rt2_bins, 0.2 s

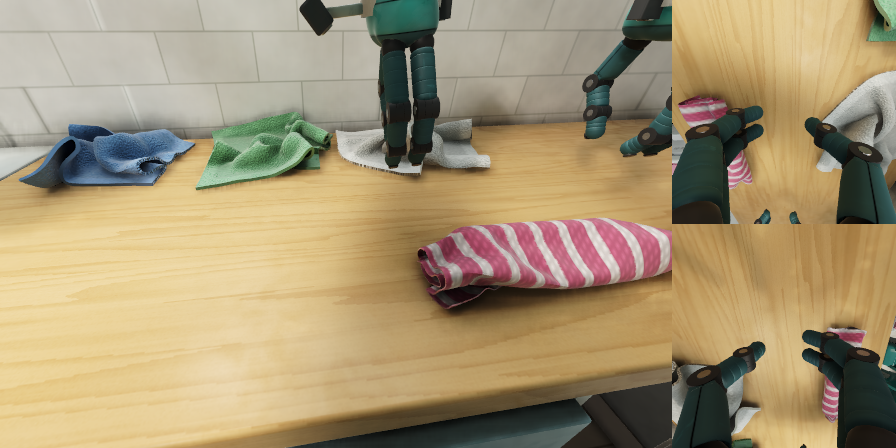R 445 -383 961, -4 0 -100, -99 12 4, 40, tips 0 -29 145, 12 28 146, -12 28 146. L 478 -139 958, -3 -10 -99, 99 -15 -1, 46, tips 0 32 146, 12 -31 147, -12 -31 147. Base. Head -11 35. Camera 196 -17 1059, 80 -16 -57, -19 -98 0

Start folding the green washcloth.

0 128 128 128 128 128 128 172 128 128 128 128 128 128 128 128 128 128 128 128 128 128 128 161 128 128 128 128 128 128 128 128 128 161 125 128 128 128
